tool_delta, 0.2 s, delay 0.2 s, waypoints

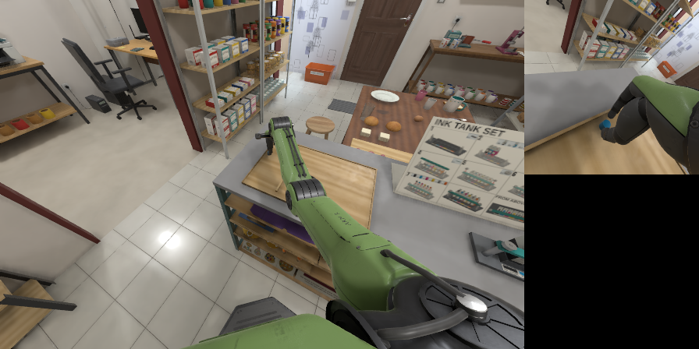R 35 548 643, 0 100 0, -14 0 99, 10, tips 15 29 125, 15 64 126, 6 43 74, -10 40 66. Base. Camera 584, 0 75 66, 100 0 0

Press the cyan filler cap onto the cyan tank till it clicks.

R500500509500500501490t501512498i501487498m500500497r500500497 B500500500
